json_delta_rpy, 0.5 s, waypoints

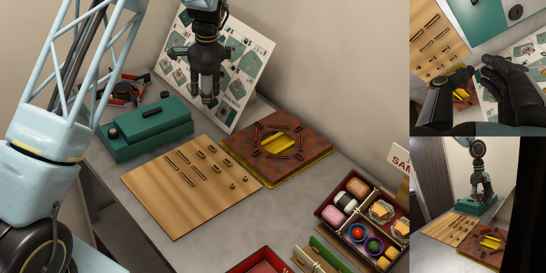R 778 139 145, 3 3 -100, 81 59 4, 12, tips 0 -18 176, 30 16 178, 0 17 179, -30 16 178. Camera -116 -457 969, 61 41 -68, 56 -83 1

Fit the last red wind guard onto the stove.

{"arm": {"position": {"x": 15.1, "y": -76.8, "z": 0.4}, "rotation": {"roll": -0.3, "pitch": 0.3, "yaw": 39.9}, "thumb": {"thumb_x": 0.0, "thumb_y": -0.1, "thumb_z": 0.0}, "index": {"index_x": 0.0, "index_y": 0.1, "index_z": 0.0}, "middle": {"middle_x": 0.0, "middle_y": 0.1, "middle_z": 0.0}, "ring": {"ring_x": 0.0, "ring_y": -0.2, "ring_z": 0.0}}}
